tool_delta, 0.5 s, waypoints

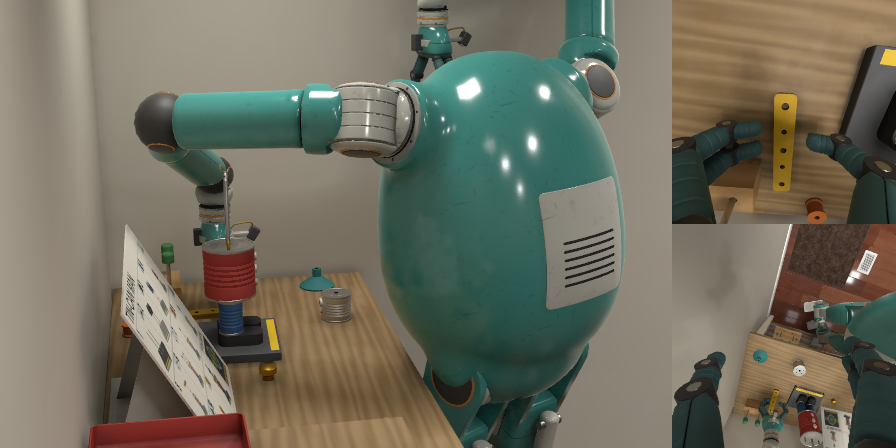R 183 365 2164, 1 100 0, 49 0 -87, 126, tips 0 -75 146, 12 74 147, -12 74 147. L -235 703 2014, 0 100 1, 20 1 -98, 42, tips 0 30 129, 12 -29 130, -12 -29 131. Base. Camera 745, 0 27 96, 100 2 0

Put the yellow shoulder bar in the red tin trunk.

R500500500500500500500 L504501538502499500490t500491500i500508500m500508500 B500500500
